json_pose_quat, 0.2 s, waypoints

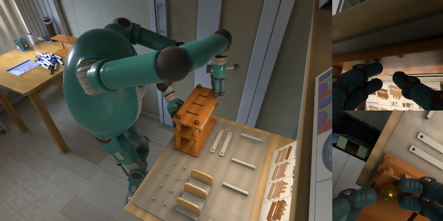R 478 -106 190, 1 1 -100, 11 -99 -1, 24, tips 0 -21 129, 12 20 131, -12 20 131. L 360 -185 43, 47 -64 -61, 80 60 0, 12, tips 0 15 145, 12 -14 147, -12 -14 147. Base. Camera 323 -867 753, -6 75 -66, 100 4 -5
{"right": {"position": [0.478, -0.106, 0.190], "rotation": [0.005, -0.998, -0.055, -0.006], "gripper": 0.024, "thumb": [0.000, -0.021, 0.129], "index": [0.012, 0.020, 0.131], "middle": [-0.012, 0.020, 0.131]}, "left": {"position": [0.360, -0.185, 0.043], "rotation": [0.395, 0.403, 0.801, -0.200], "gripper": 0.012, "thumb": [0.000, 0.015, 0.145], "index": [0.012, -0.014, 0.147], "middle": [-0.012, -0.014, 0.147]}, "base": [0.000, 0.000, 0.000]}

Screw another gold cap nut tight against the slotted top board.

{"right": {"position": [0.477, -0.106, 0.189], "rotation": [0.006, -0.951, -0.308, -0.006], "thumb": [0.000, -0.020, 0.130], "index": [0.012, 0.020, 0.130], "middle": [-0.012, 0.019, 0.131]}, "left": {"position": [0.359, -0.185, 0.039], "rotation": [0.392, 0.404, 0.802, -0.198], "gripper": 0.014, "index": [0.012, -0.018, 0.148]}, "base": [0.000, 0.000, 0.001]}
